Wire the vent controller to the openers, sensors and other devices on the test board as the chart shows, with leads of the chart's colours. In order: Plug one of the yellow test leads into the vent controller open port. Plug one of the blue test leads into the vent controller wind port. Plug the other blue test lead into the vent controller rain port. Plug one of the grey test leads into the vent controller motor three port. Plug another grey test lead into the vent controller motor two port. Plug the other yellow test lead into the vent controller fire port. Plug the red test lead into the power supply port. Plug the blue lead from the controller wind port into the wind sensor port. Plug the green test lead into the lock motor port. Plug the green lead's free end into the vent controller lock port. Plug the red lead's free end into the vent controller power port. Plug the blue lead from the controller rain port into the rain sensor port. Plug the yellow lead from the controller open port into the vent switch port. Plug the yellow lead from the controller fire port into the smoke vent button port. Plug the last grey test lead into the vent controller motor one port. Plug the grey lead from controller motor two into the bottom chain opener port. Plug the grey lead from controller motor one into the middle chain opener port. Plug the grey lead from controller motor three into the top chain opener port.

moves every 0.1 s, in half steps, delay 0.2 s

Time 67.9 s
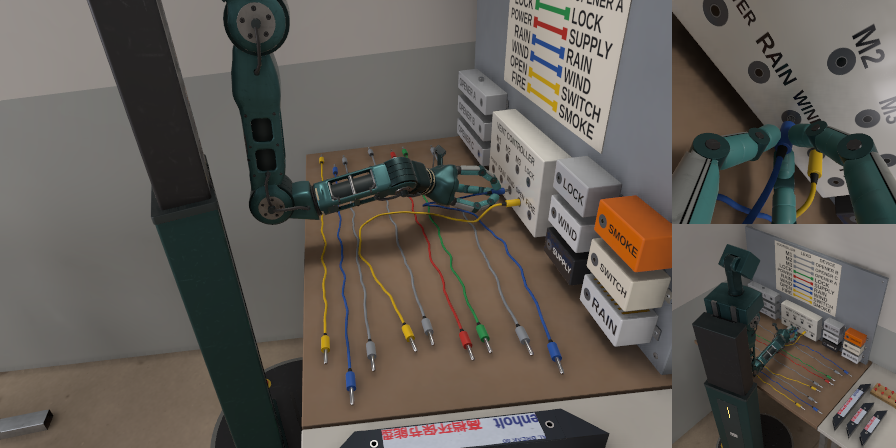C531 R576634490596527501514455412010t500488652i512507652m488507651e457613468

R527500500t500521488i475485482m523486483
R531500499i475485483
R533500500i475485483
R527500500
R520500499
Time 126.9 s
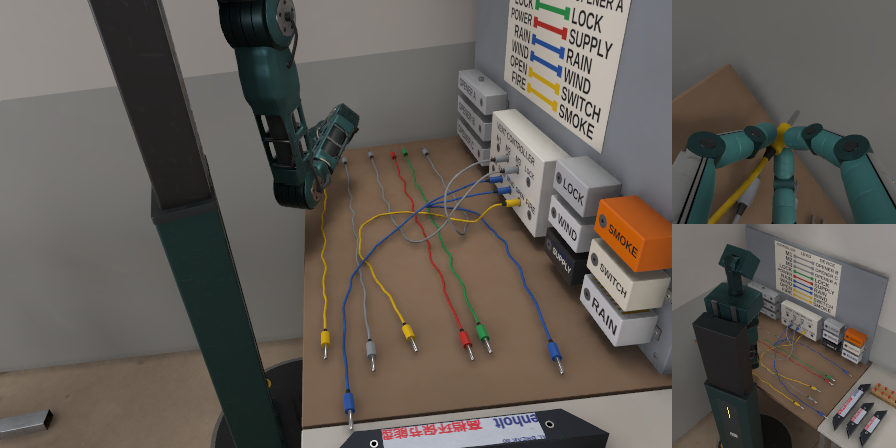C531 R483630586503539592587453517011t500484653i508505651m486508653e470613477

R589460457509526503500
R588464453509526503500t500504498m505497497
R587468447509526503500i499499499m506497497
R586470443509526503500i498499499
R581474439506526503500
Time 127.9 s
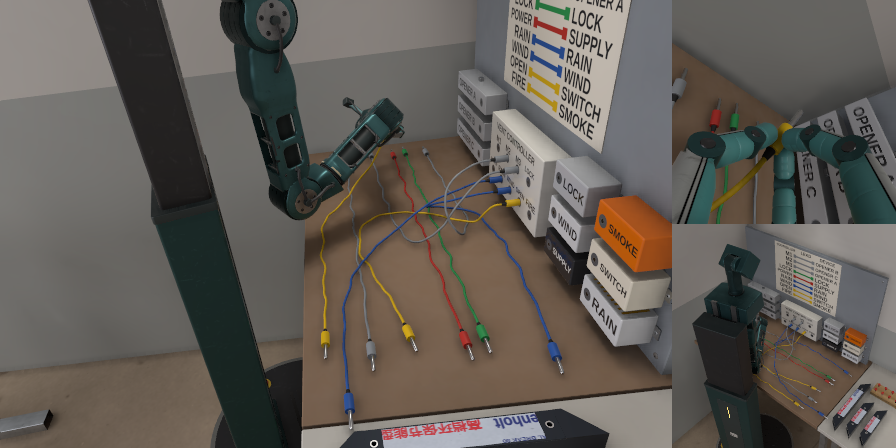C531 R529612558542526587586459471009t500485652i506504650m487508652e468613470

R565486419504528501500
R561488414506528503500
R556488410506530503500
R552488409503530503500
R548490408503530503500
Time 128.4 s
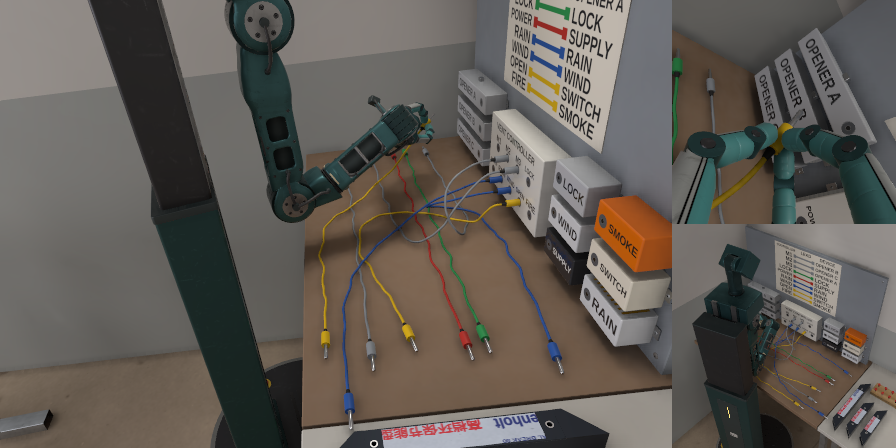C531 R546608536561524575577462449009t500485652i506504650m487508652e466614469

R545492405504530501500
R542494402504530501500
R538494401504530501500
R532494398506530503500
R528496397504530504500
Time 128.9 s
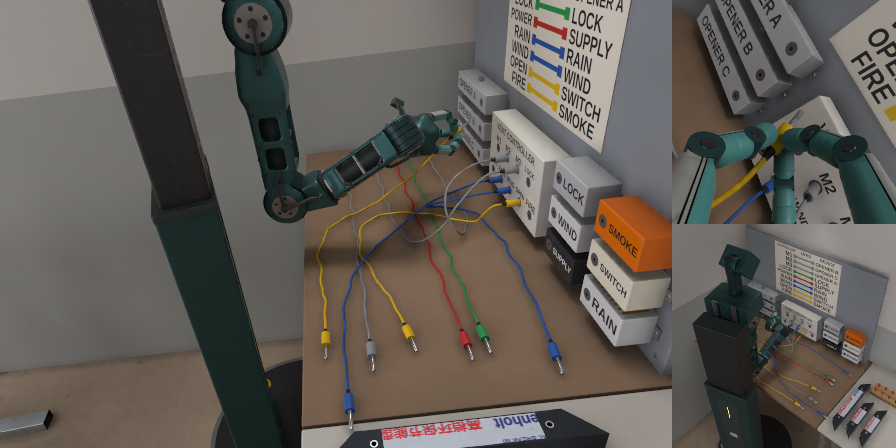C531 R559605511578523558562466429009t500485652i506504650m487508652e464614469

R522498397504528504500
R519500397506528503500
R513502395506530503500
R509502394506530503500
R503502394506528503500
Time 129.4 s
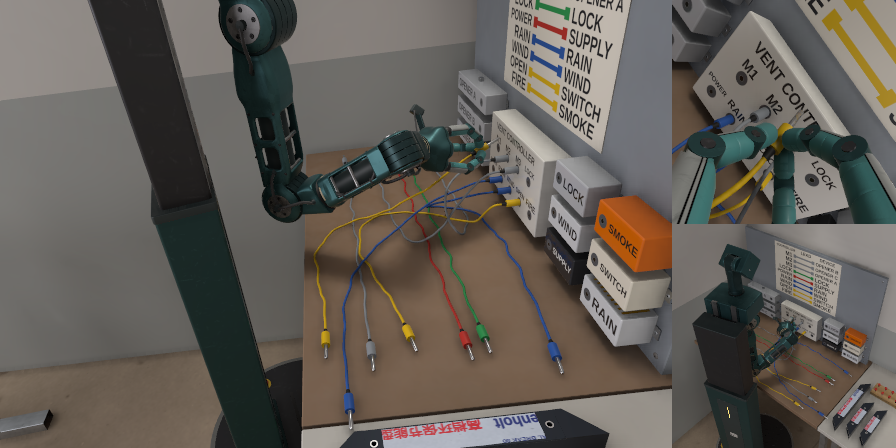C531 R565605483590523538543472414009t500485652i506504650m487508652e465614469

R499504395507528504500
R494510396509528505500
R491516404510526507500
R498538443512514511500
R508560488516502515500
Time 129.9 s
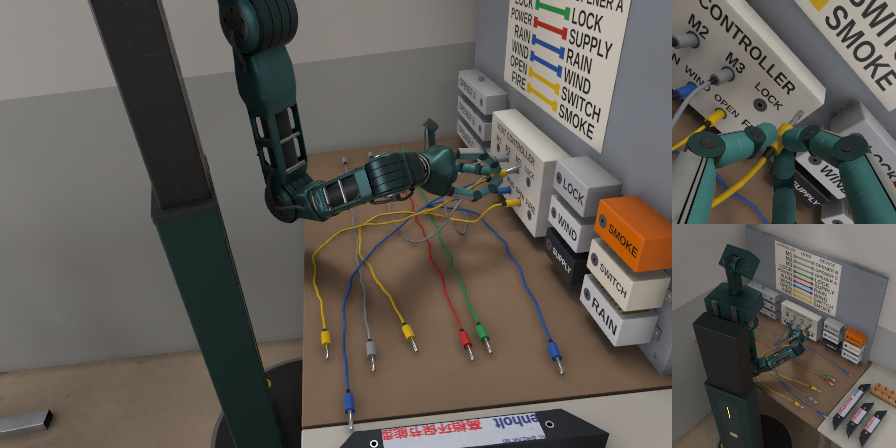C531 R565606455596524516521479405009t500485652i506504650m487508652e466614468

R516574521518492519500t500504498i501501500m505498498
R521576533518488522500i502501501m504498499
R520568535516488521500t500503499
R515558528513490518500
R512542519509492514500
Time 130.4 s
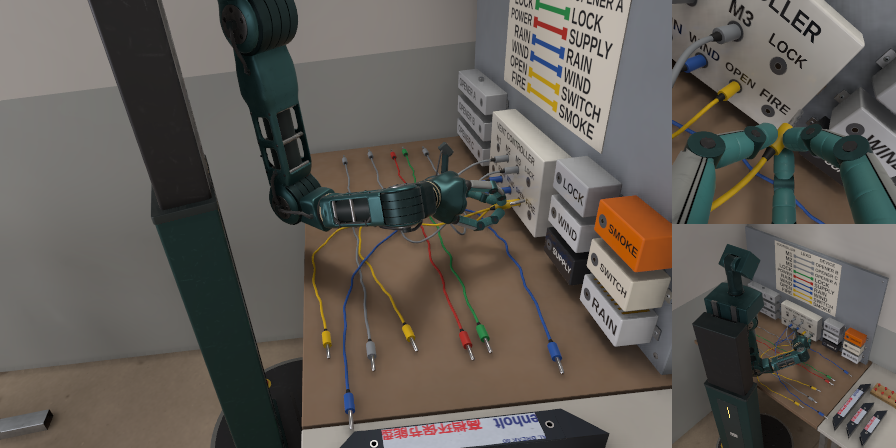C531 R568623455590536523526497403010t500485652i507504650m486508653e469613466

R508530515506494508500
R503516508503496506500
R502508504
hold
hold
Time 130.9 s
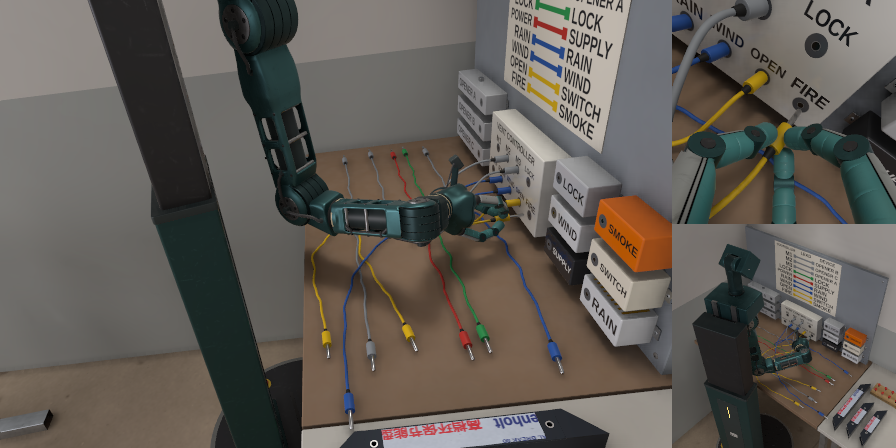C531 R570632460585542530531505405011t500484653i508505650m486508653e473613464

hold
R506498500500498508500
R514496500499494516500
R520496499
R521498501
R520500502
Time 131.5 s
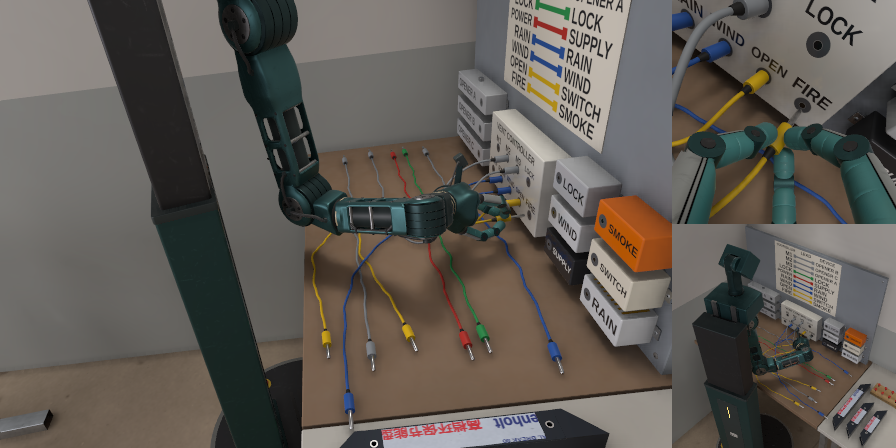C531 R571632460582547532532507406011t500484653i508505650m486508653e476613462

R517500502
R510500501
hold
hold
Rt500505498i498499499m507497497
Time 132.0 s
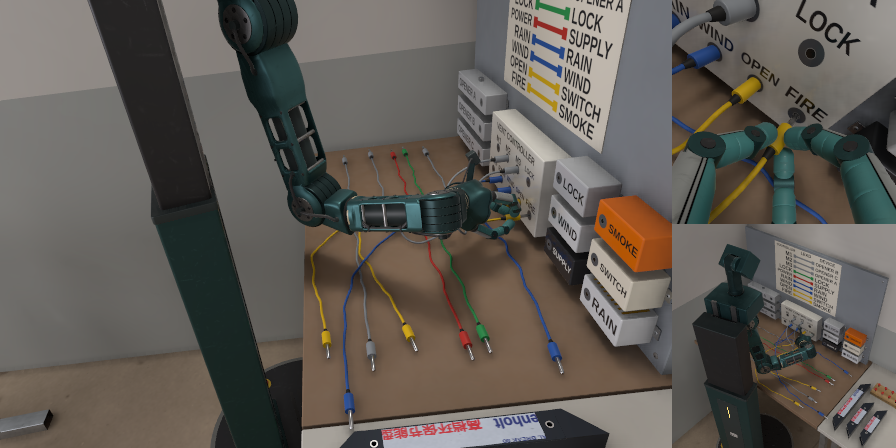C531 R576632460581548532533507406011t500484653i508505650m486508653e479612460

R501502501t500507497i496497498m509495495
R504502501t500507496i495497497m510495494
R508502500t500508497i496497498m511495495
R511500500m510495495
R513500501t500510496i496498498m512494494
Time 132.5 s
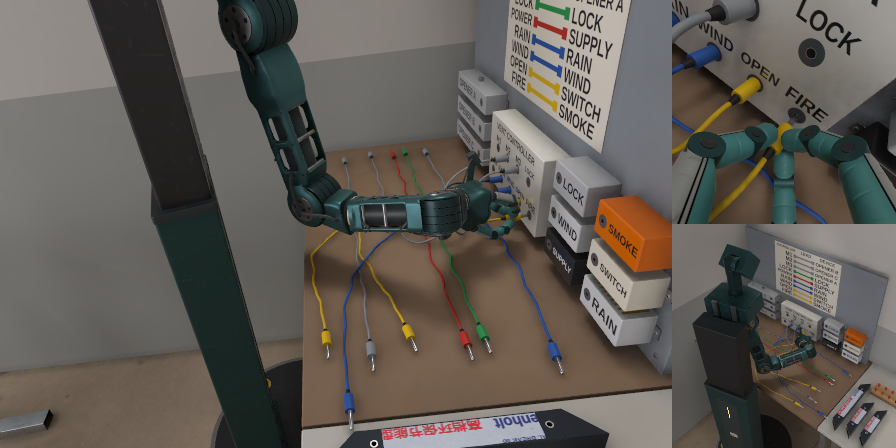C531 R576632460581548532533507406007t500485652i505503649m487508652e479612460

Rt500511494i494497496m514492492
Rt500513493i492496495m517491491
Rt500514493i491495494m518490490
Rt500515492i489494493m520489488
Rt500512494i491495494m516491491
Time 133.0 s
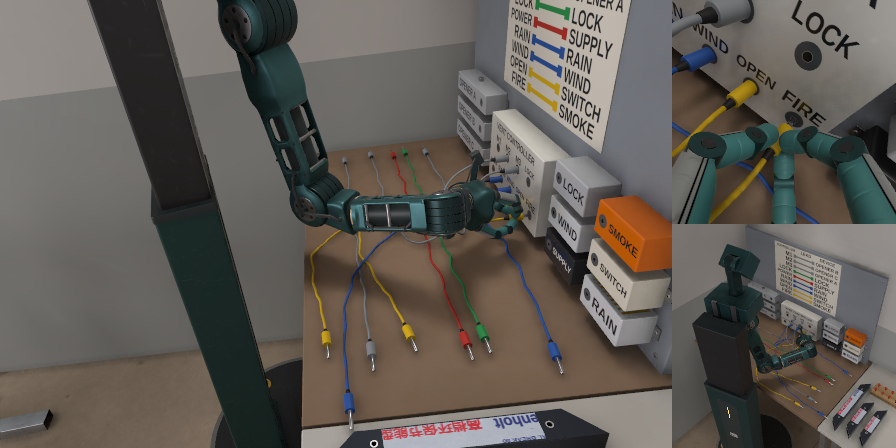C531 R578632460581548532533507406006t500486652i504502648m487507652e481612460

Rt500504498i497498498m506497497
Rt500499500i501501500m499500500
Rt500499500i502501501m499501500
Rt500498500i503502501m498501500
Rt500498500i503502501m498501500
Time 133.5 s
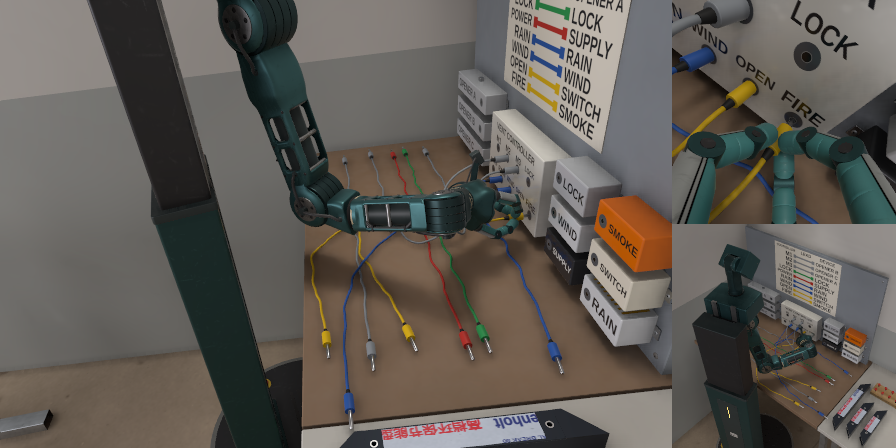C531 R578632460581548532533507406007t500484652i503502648m486508653e481612460

Rt500494500i508505501m495503500
Rt500493500i511506502m495503500
Rt500496500i510506503m497502500
Ri507504503
Rt500501500i504502502
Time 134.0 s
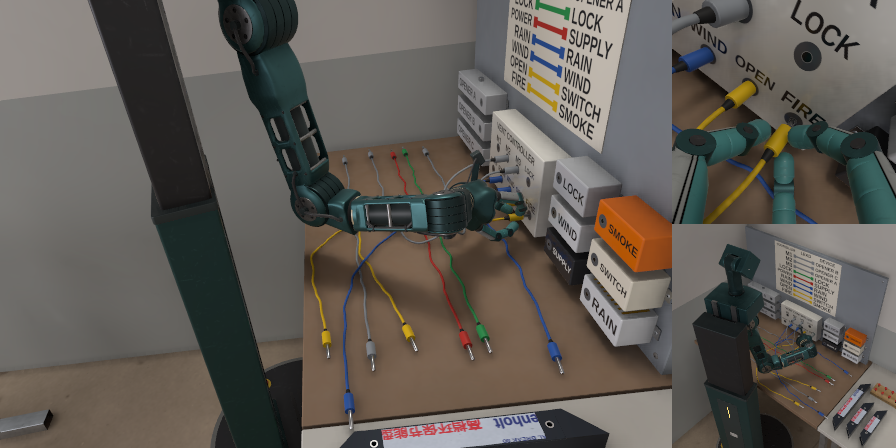C531 R578632460581548532533507406023t500477652i513508650m481511653e481612459

R497504503501506490500i503501501
R496508504502512480500
R492510506502514474500
R492508506502514474500
R493508504501516476500
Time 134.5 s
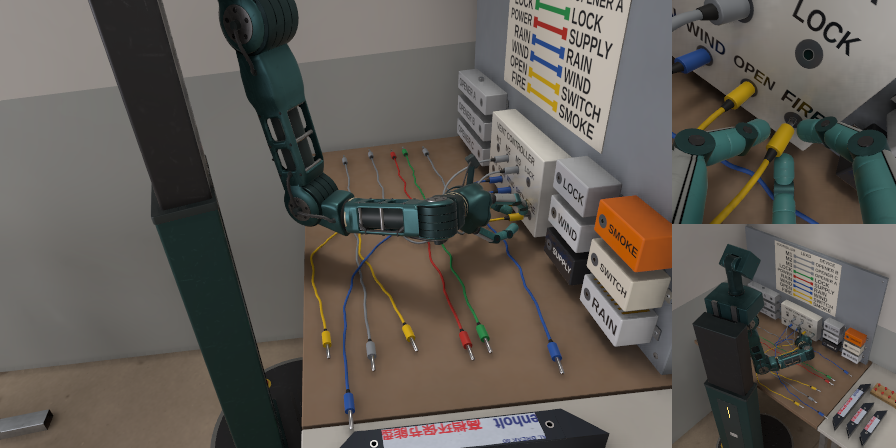C531 R578633461587541528528505404028t500478652i519511653m481511653e477612462

R495508506501514476500
R496506504501508484500
R499504501500504494500
hold
R500500500t500502500i497498500m503498500
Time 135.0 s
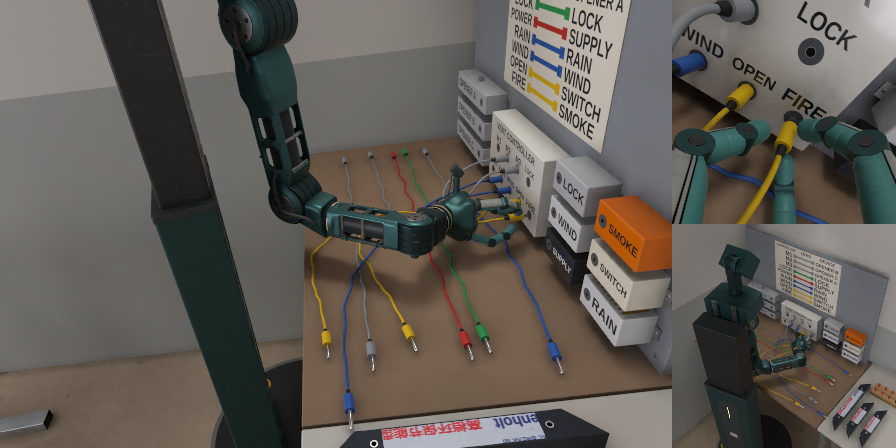C531 R576634462595524519519502402028t500478652i519511653m481511653e469613467

Rt500505500i495497500m505497500
hold
Rt500505500i495497500m505497500
Rt500505500i495497500m505497500
Rt500505500i495497500m505497500
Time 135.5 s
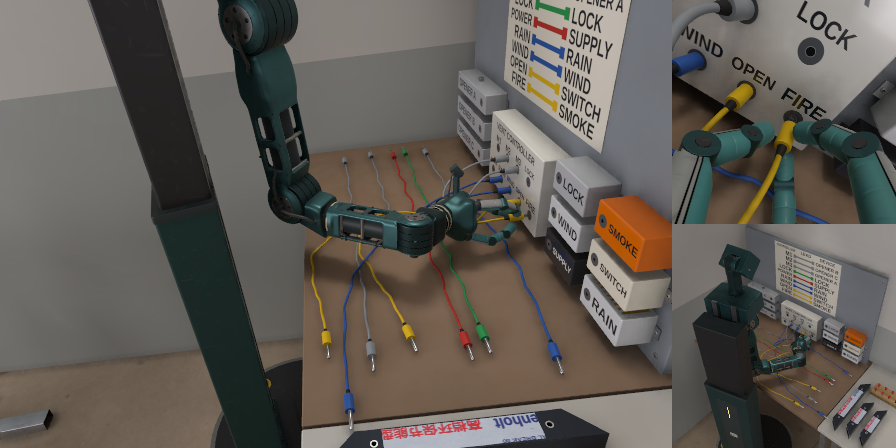C531 R576634462595524518519502402018t500482652i515508653m485509653e468613467

Rt500505500i499500499m501499499
Rt500504498i493496496m507496496
Rt500512493i482490489m517490489
Rt500518488i474485481m526485481
R501500499t500517490i477487484m523487484
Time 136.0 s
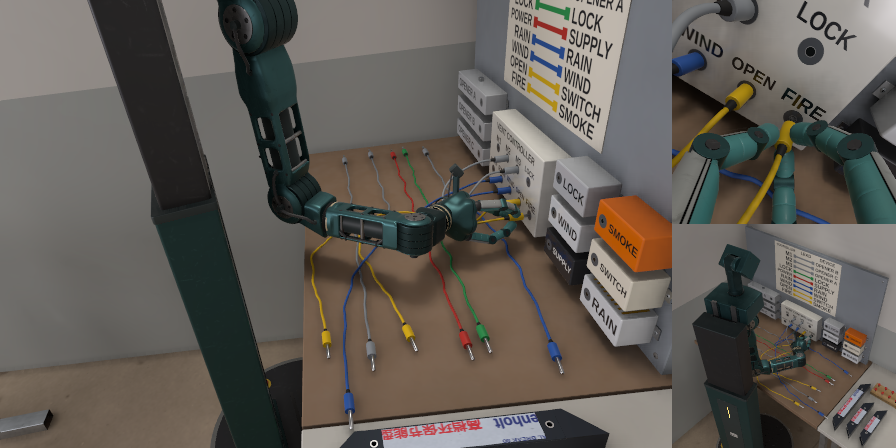C531 R576634462595524518519502402012t500486653i512507653m488507653e468613467

R507500501t500516491
R516500501
R523500502t500516490i477487484m524486483
R528500502t500518489i475486482m526485481
R534502502i475486482
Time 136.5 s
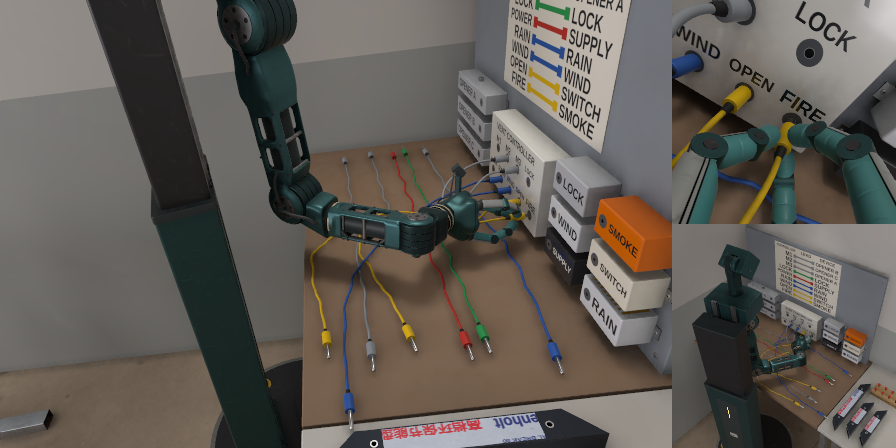C531 R578634462595524519519502402009t500487651i511506652m488507652e469613467

R537502502i475485482
R527502500
hold
R511502500
R503502500
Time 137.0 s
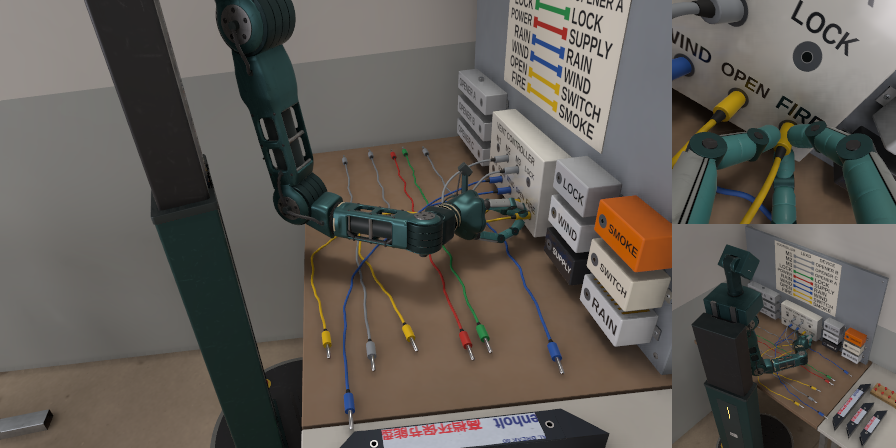C531 R581634462595524519519502402009t500487651i511506651m489507652e472613465

R503502500
hold
hold
Rt500510495i486492492m514492492
Rt500501500i499500500m501500500
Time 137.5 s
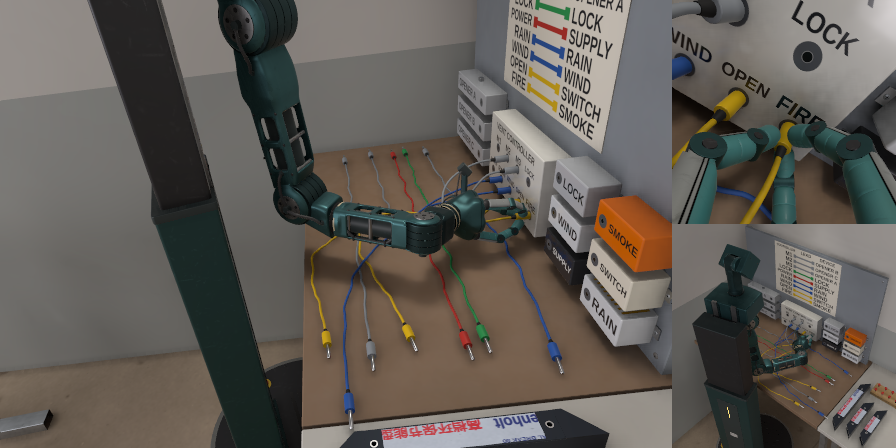C531 R580634462595524518519502402009t500487651i511506651m489507652e471613466

Rt500499500i501500500m499500500
Rt500499500i501501500m499501500
Rt500498499i501501499m499501499
Rt500498500i502501500m498501500
Rt500494500i506503500m495503500
R500500500t500494501i507504501
Rt500496501i505503501
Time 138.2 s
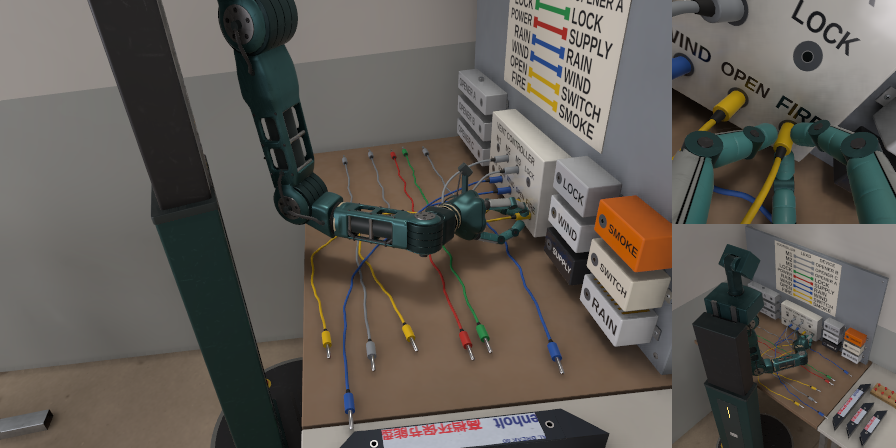C531 R581634462595524518519502402015t500484651i514508652m486508652e472613465

Ri502501501
R497498500
R494496497
R487490493
R476482488
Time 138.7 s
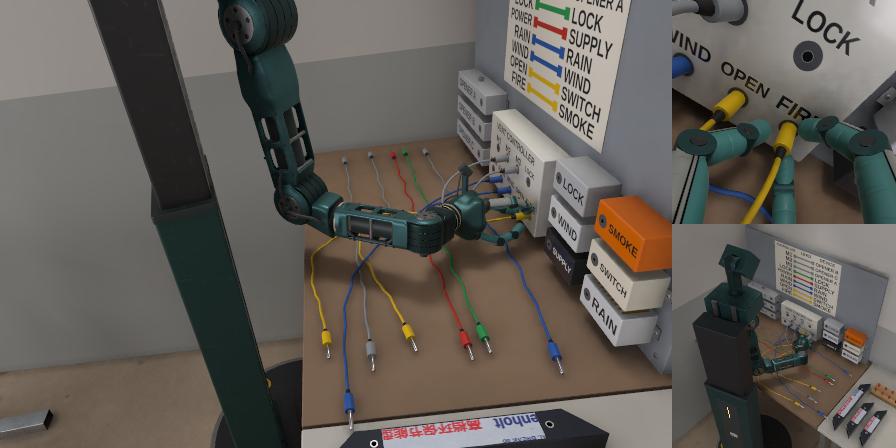C531 R581634462595524518519502402027t500479652i520511653m482511652e472613466

R465472484499504501500
R458464483497510503500
R457464482496518507500
R458470475495526512500
R459478467493532513500
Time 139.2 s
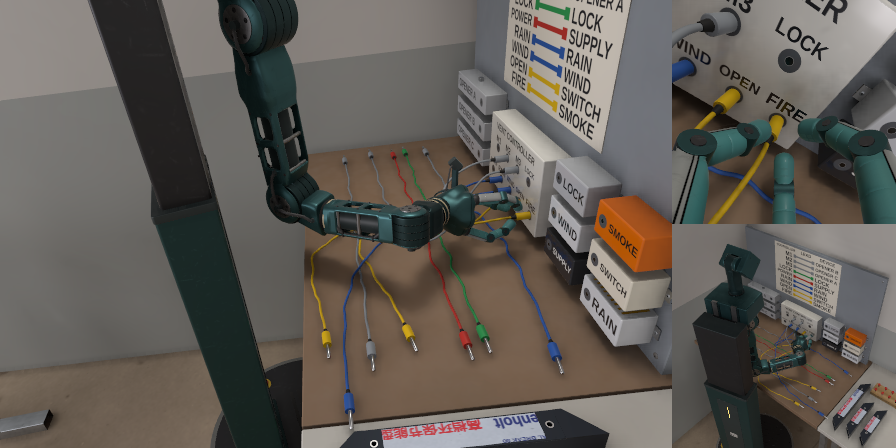C531 R574629458596525515516501401027t500479652i520511653m482511652e466614469

R461484463493534513500
R463488460493534513500
R465492459493534513500
R463494457493534513500
R465496456492534514500
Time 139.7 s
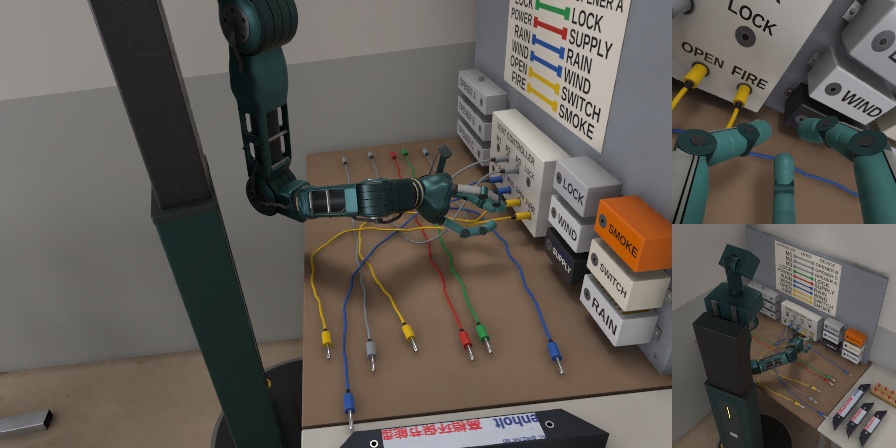C531 R563623449592536488489496401027t500479652i520511653m482511652e455612477

R467500456492534514500
R467502456492534514500
R469504454492534514500
R470506453492536514500
R472510454492536514500
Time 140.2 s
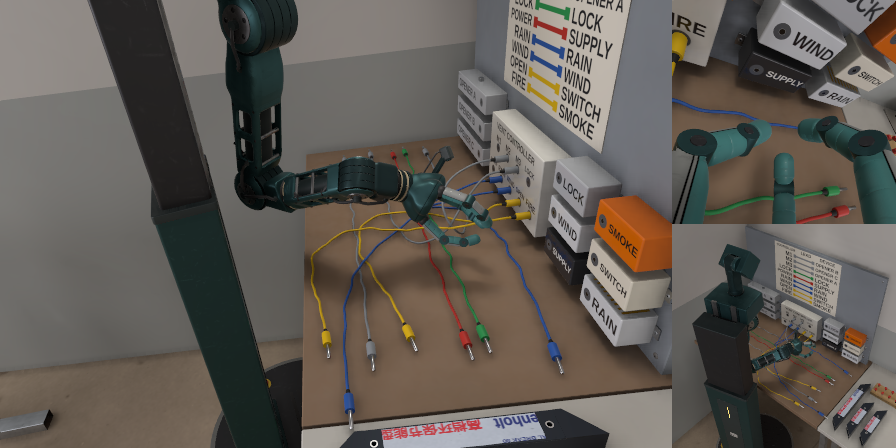C531 R554623437579546459461486409027t500479652i520511653m482511652e449611481

R472510454492534514500
R472512454493534513500
R474514454493534513500
R476518456492534514500
R477518457492534514500
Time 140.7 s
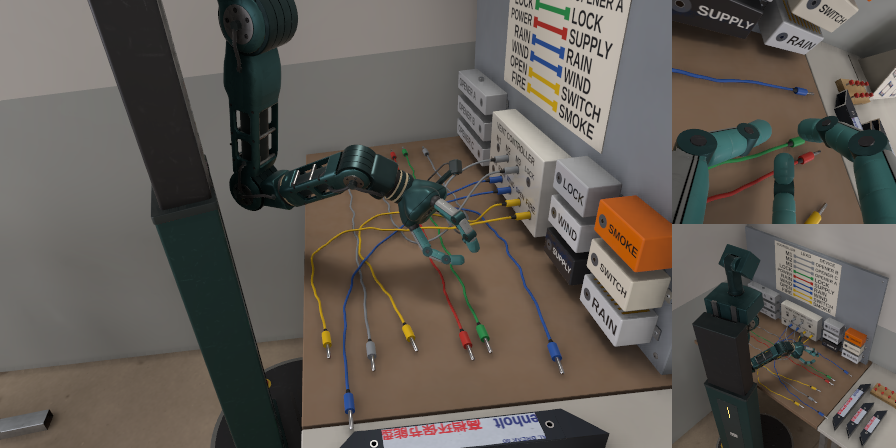C531 R545626424556551435437474426027t500479652i520511653m482511652e447611479

R479522461492534514500
R482526464492534514500
R485530469493530513500
R486534476496520507500
R491530486499510504500
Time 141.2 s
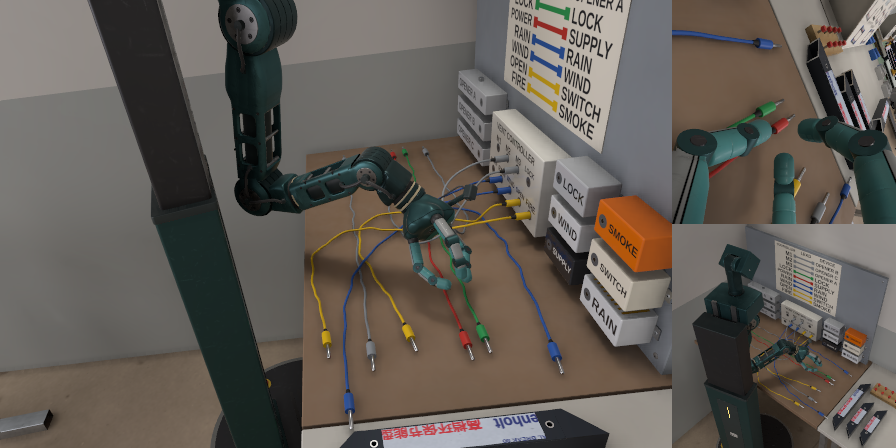C531 R539631412527551418423461450027t500479652i520511653m482511652e451612475

hold
hold
R500500500
hold
R503506506i499499499
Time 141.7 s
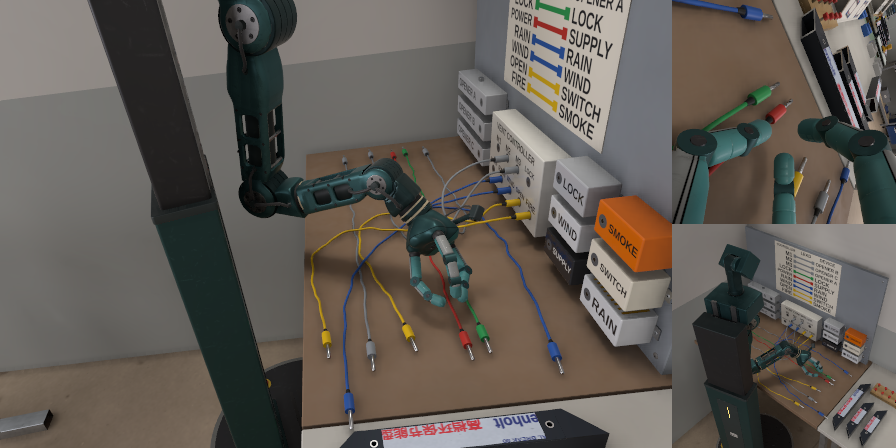C531 R537636409517550415420457459027t500479652i520511653m482511652e452612474

R506518517497502500500
R509526508497504500500i499499500
R509530484
R507530469
R505530474
R502524480
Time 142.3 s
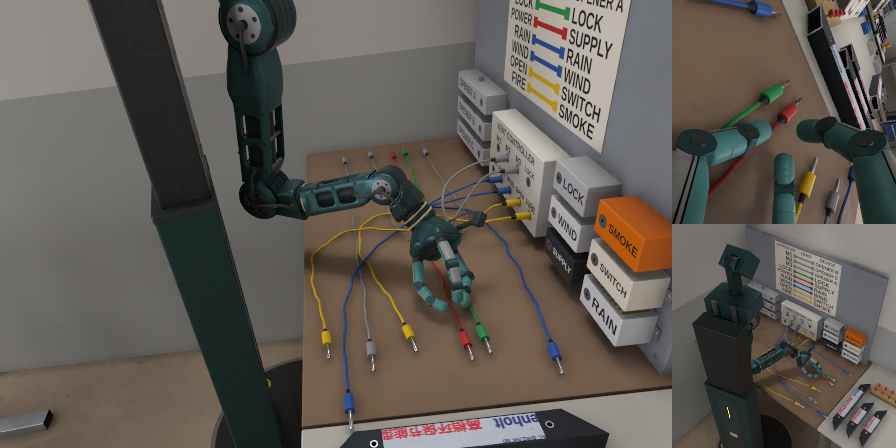C531 R538641409515549414419456461026t500479652i518511653m482511652e453612473

R502512477
R500504473
R500504467
R502504466m499501501
R502504466
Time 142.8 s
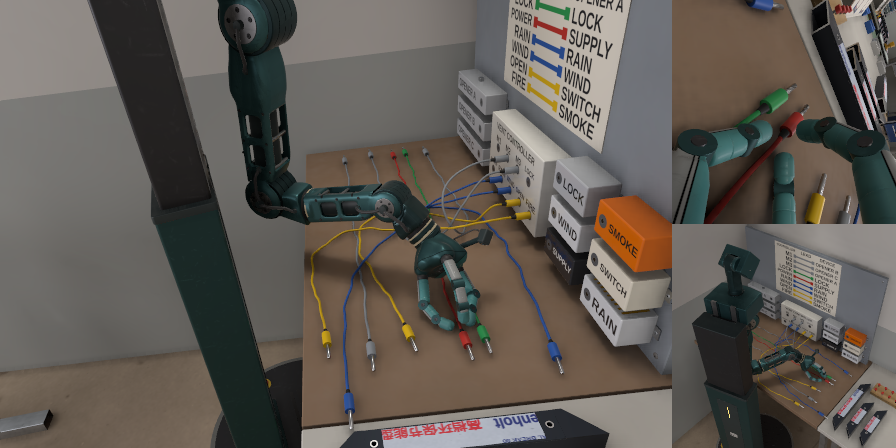C531 R539645403515549414419456461025t500479652i518511653m482510652e456613473

R500504473
Rt500499501
Rm498501501
Rt500498501
Rt500504501i495497500m503498501
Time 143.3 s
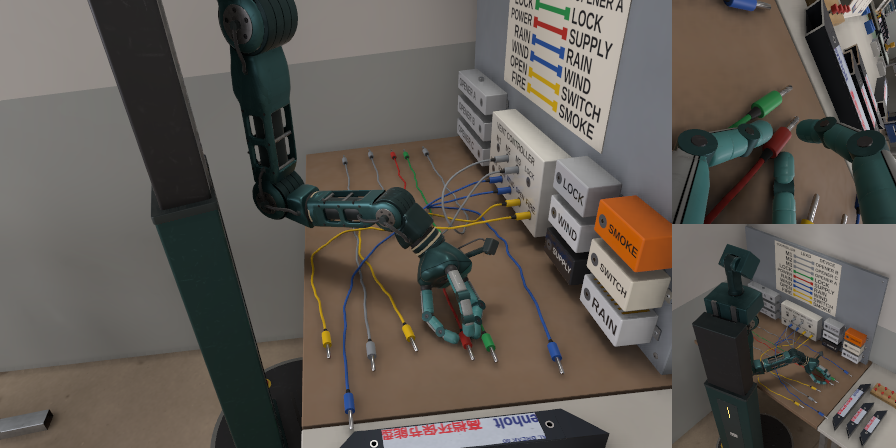C531 R539645396515549414419457460024t500480652i518511653m483510652e460613472

Rt500505500m504498500
Rt500506500i495497500m505497500
Rt500502499i498499499m502499499
Rt500506498i494497497m507496497
hold
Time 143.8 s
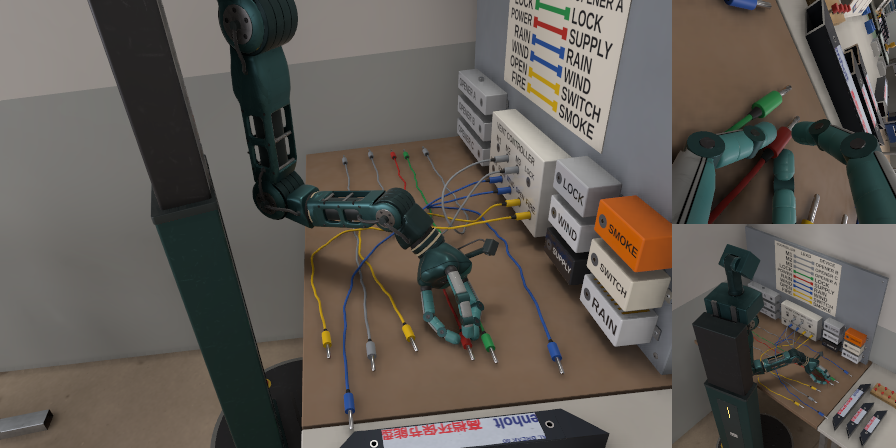C531 R539646396515549414419456460016t500484653i514508653m485508653e460613472

Rt500505498
hold
hold
R501492501t500505498
R503480503500498500500
R506470508497488503500t500504498m505497497
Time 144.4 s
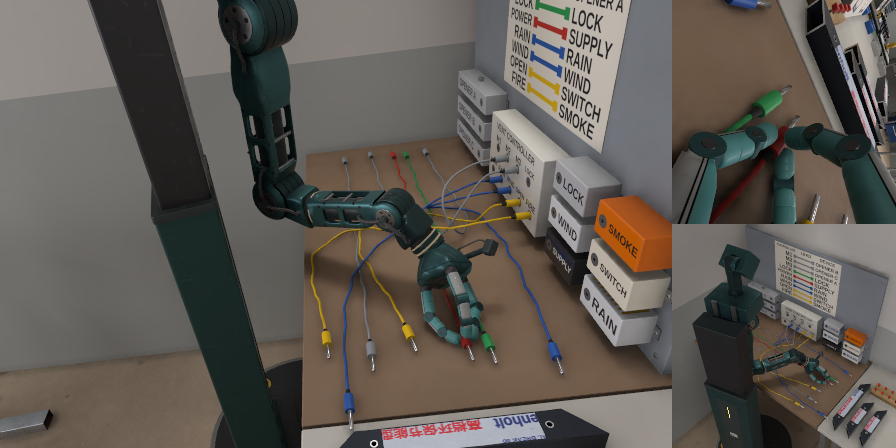C531 R539646396515549414419456460011t500485653i508505650m486508653e460613472

R506468517495476506500i501501500
R508470524490468507500
R511474527488466508500m505497498
R514480529489466509500
R515484531490466507500
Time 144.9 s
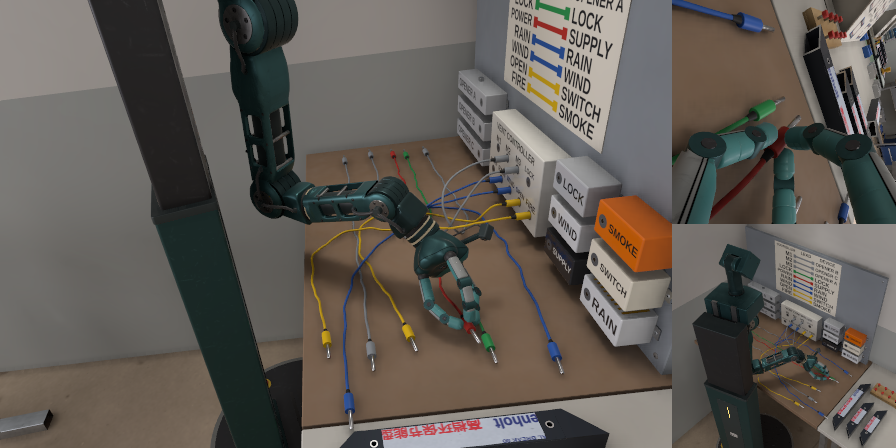C531 R541639399526547416427452451011t500485653i509505650m486508652e458613474

R517486532490464507500
R517490532489464509500
R517492532489464509500
R518492533489466509500
R520494535492466509500
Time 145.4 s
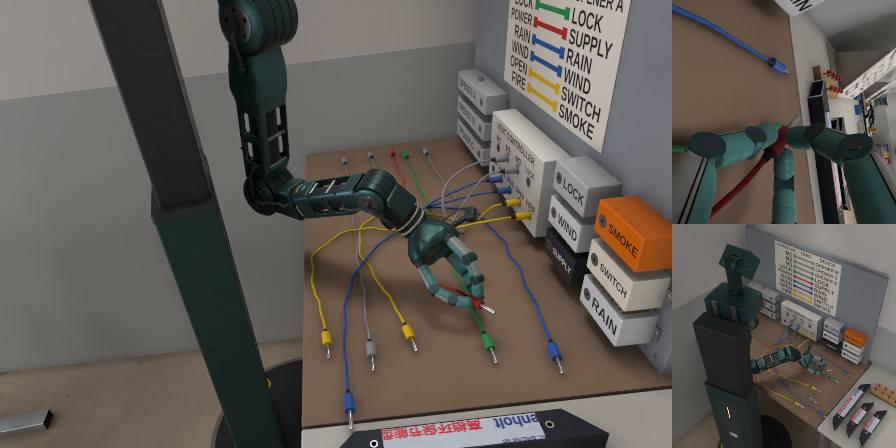C531 R545635407549542423450442436012t500485653i509505650m486508653e454612476

R521496536492464509500
R521496533489464509500
R522498535489464509500
R524498536490464507500
R524498536490466507500
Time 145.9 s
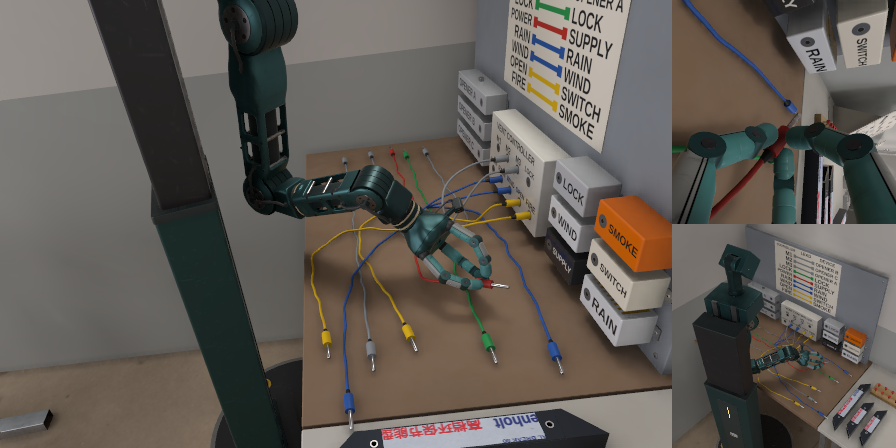C531 R551633417568540438476432430011t500485652i509505650m486508653e454612477

R524500536489466509500
R525502535490464510500
R525500532490464510500
R528500532489466509500
R531502531490466507500
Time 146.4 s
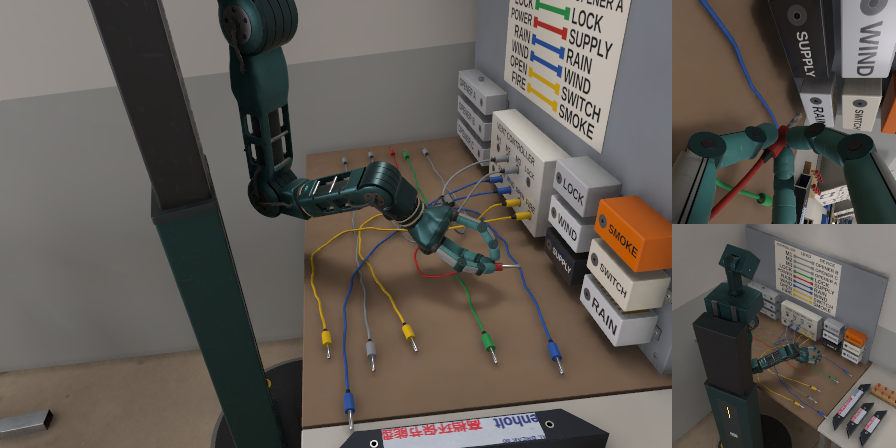C531 R558633427581541458504425434011t500485652i509505650m486508653e458613474

R532502530492464509500
R533500526490464510500
R536502523490468507500
R533502517493480504500
R529500510497492503500
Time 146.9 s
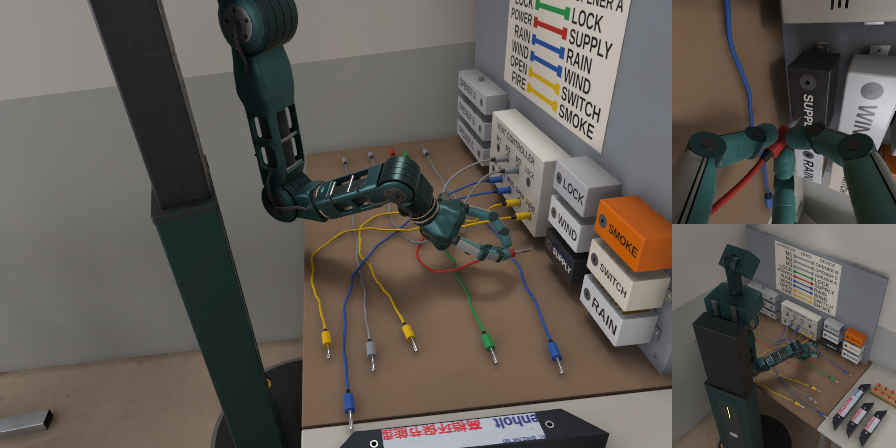C531 R566634435588545482529421446011t500485652i509505650m486508653e466614469

R517500505
R509500503
hold
hold
hold
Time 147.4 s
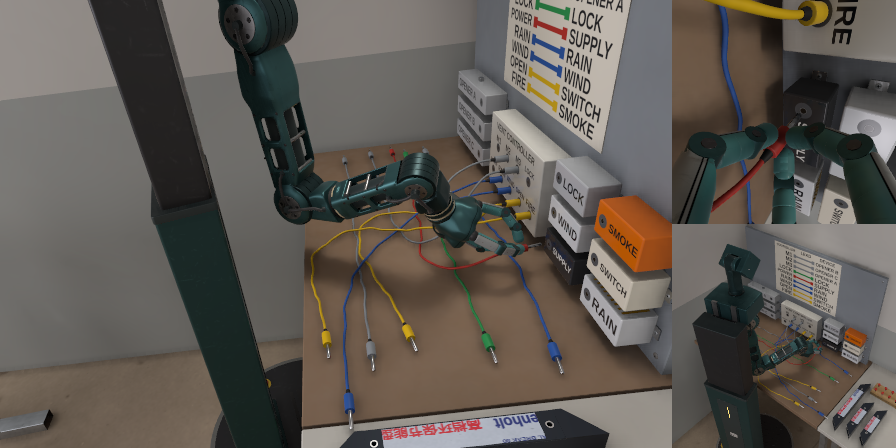C531 R572634438588546488536420452011t500485652i509505650m486508653e472613466

R506498503500510506500
R513496504499518510500
R519494504500514508500
R520498502
R520500502
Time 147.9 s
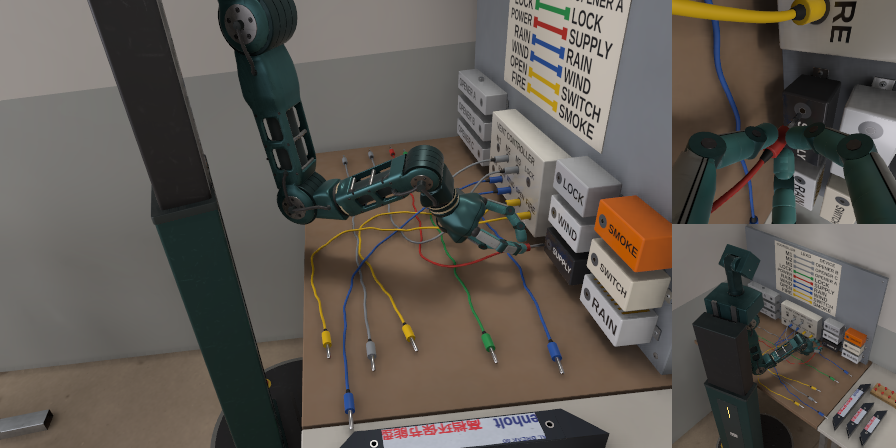C531 R573634439585550481535421449011t500485652i509505650m486508653e473613465

R518500501
R511500500
hold
hold
Rt500502499m504498498
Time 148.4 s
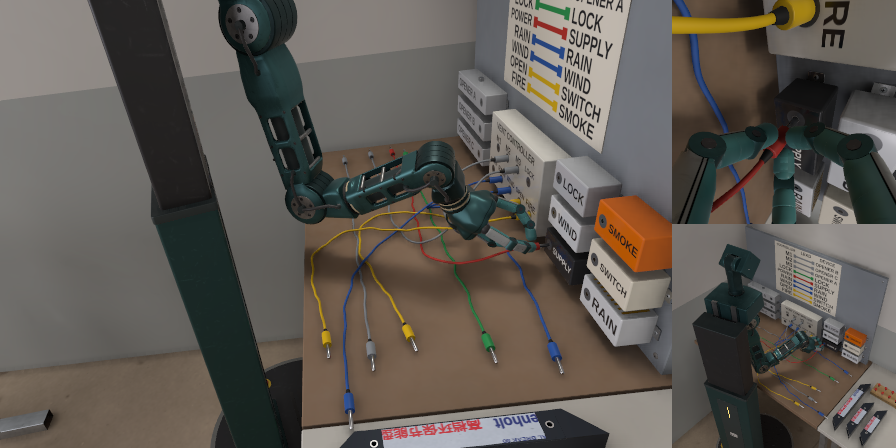C531 R578634439584551481535422448011t500485652i509505650m486508653e478613464

Rt500501500m501499499
Rt500499500m499500500
Rt500499500i501501500m499501500
Rt500498500i502501500m498501500
Rt500498500i503502500m498501500
Rt500497500m497501500
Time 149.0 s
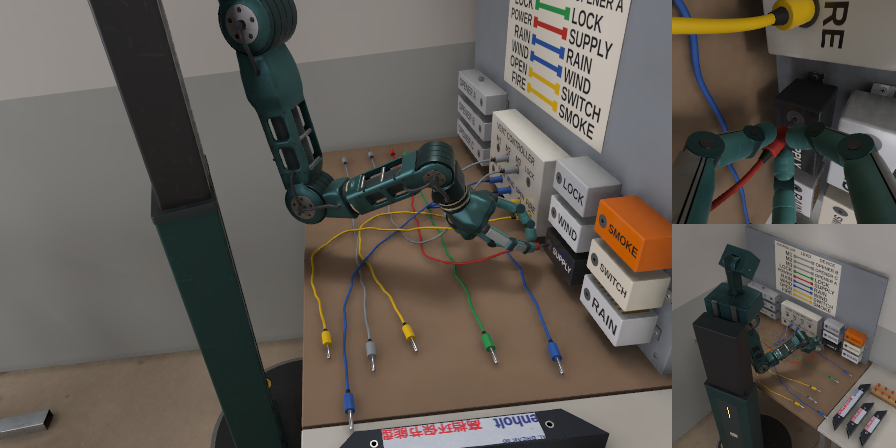C531 R578634439584551481535422448014t500483653i510506650m485509653e478613464

Ri503502501
Ri504502502
Ri504502502
R500500500499500499500
R497504497500496489500i502501501
R496510496502490480500
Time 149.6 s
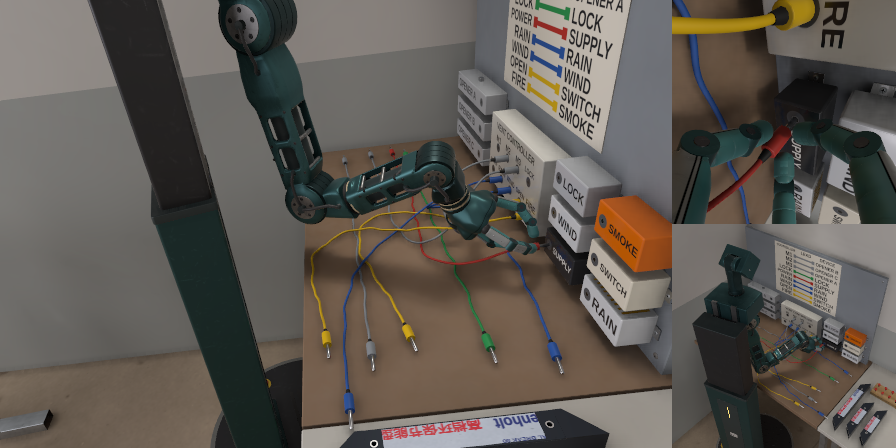C531 R578634439584551481535422448022t500480653i515509652m482510653e478613464

R491512495502488474500
R493510493500488473500i501501500
R493512493500488473500
R494512495501488476500
R496506496501494484500
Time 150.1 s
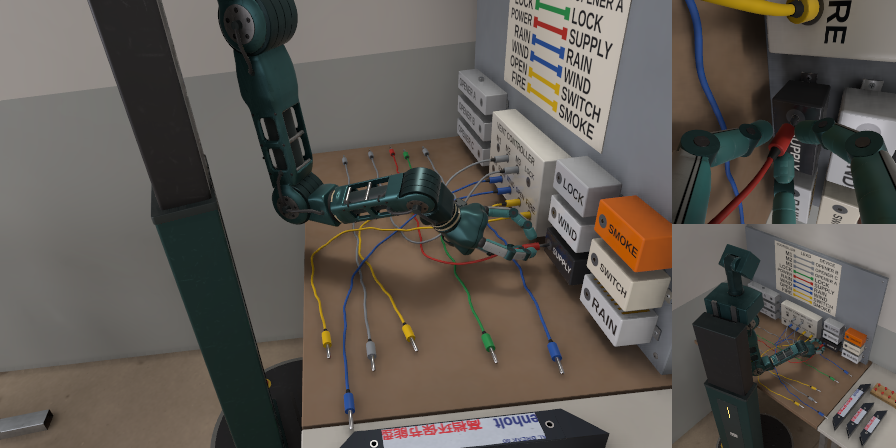C531 R577635438594534489524417451024t500480653i517510652m482510653e471613466

R499502499500498494500
hold
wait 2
Rt500504500i498499500m503498500
R499500501t500506500i496498500m505497500
Rt500506500
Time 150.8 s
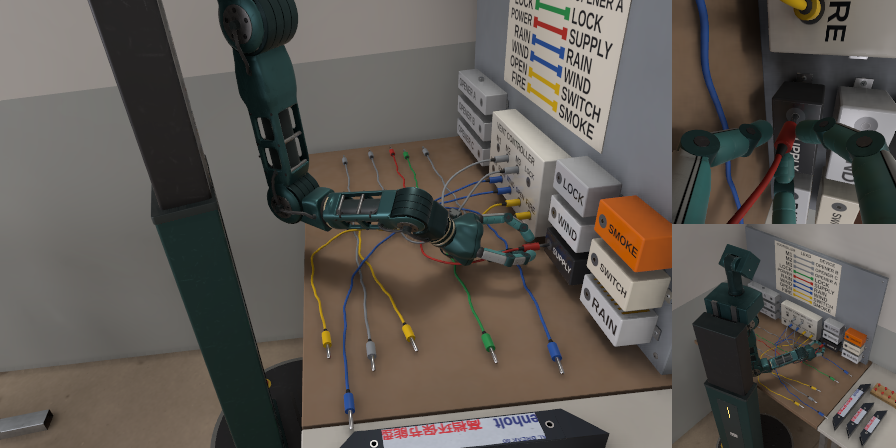C531 R576636437597525493519415451024t500480653i518510652m482510653e468613467

Rt500506500i496498500m505497500
Rt500506500i496498500m505497500
Rt500502499i499500500m502499499
Rt500509495i490494494m511494493
Rt500516490i480489487m521488486
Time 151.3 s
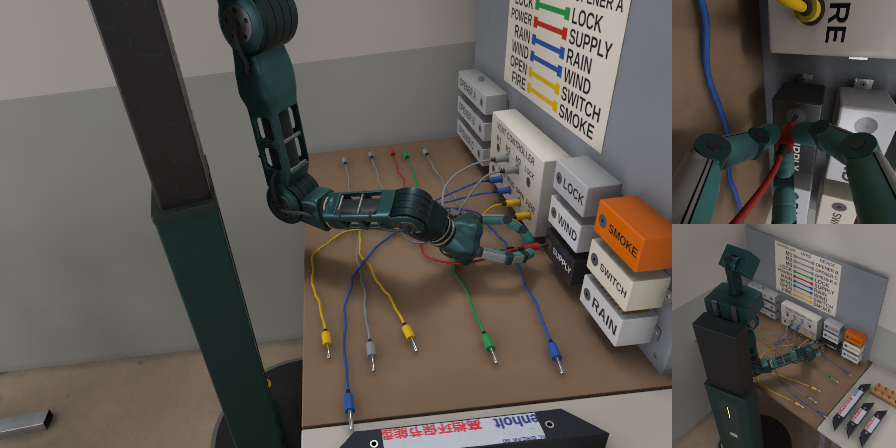C531 R576636437597525493519415451013t500487654i514508653m487508654e468613468

R503500500t500522487i474485481m527485480
R508498500t500520488
R514498500
R520498499i476486483
R525500499
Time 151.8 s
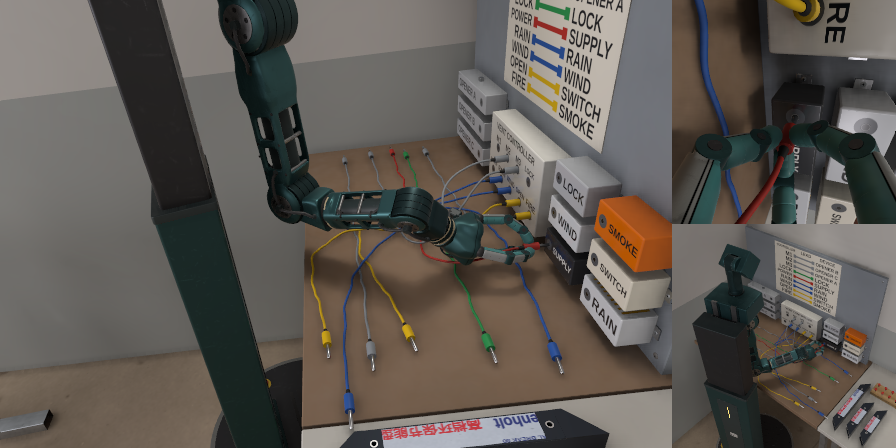C531 R576636437597525493519415451009t500489652i512507651m489507652e468613467

R527500500
R528498499
R533498500
R534500499
R525500499
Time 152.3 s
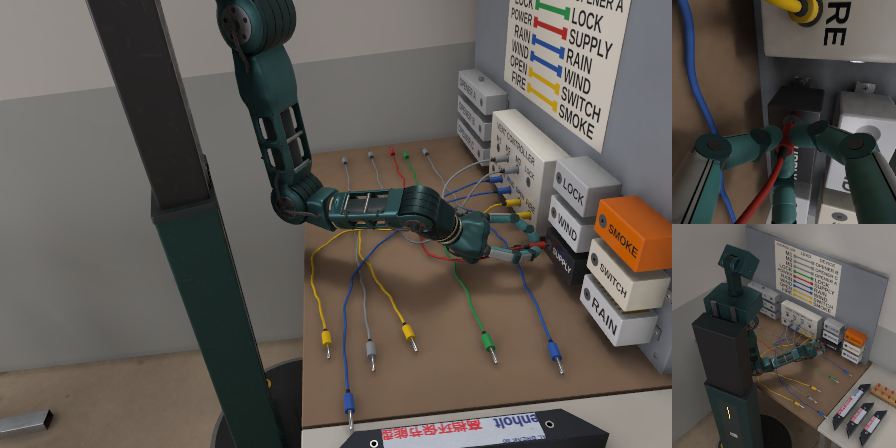C531 R580636438597525493519415451009t500489652i512507651m489507652e471613466

R518498498
R510498498
R503498497
R503498497
hold
